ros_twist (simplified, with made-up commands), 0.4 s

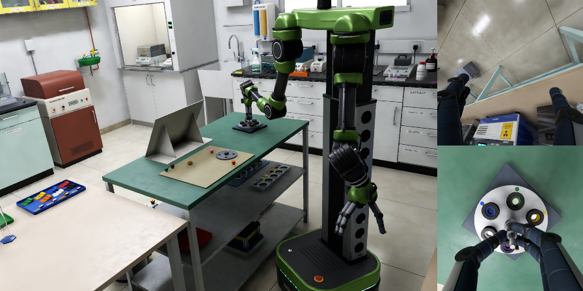R 52 -760 78, 0 1 -100, 43 90 0, 6, tips 0 -12 145, 12 11 147, -12 11 146. L 372 634 127, 25 28 -93, -95 23 -19, 126, tips 0 75 145, 12 -74 147, -12 -74 147. Base. Camera 1110 1389 848, -33 -87 -37, -92 39 -9

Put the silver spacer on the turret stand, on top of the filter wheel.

right_twist: {linear: {x: 0.001, y: 0.000, z: -0.008}, angular: {x: 0.00, y: 0.00, z: 0.00}}
right_gripper: {position: 0.010}
right_thumb: {thumb_x: 0.000, thumb_y: -0.028, thumb_z: 0.010}
right_index: {index_x: 0.000, index_y: 0.028, index_z: 0.008}
right_middle: {middle_x: 0.000, middle_y: 0.025, middle_z: 0.008}
left_twist: {linear: {x: 0.000, y: 0.000, z: 0.000}, angular: {x: 0.00, y: 0.00, z: 0.00}}
left_gripper: {position: 0.126}
left_thumb: {thumb_x: 0.000, thumb_y: 0.000, thumb_z: 0.000}
left_index: {index_x: 0.000, index_y: 0.000, index_z: 0.000}
left_middle: {middle_x: 0.000, middle_y: 0.000, middle_z: 0.000}
cmd_vel: {linear: {x: 0.000, y: 0.000}, angular: {z: 0.000}}
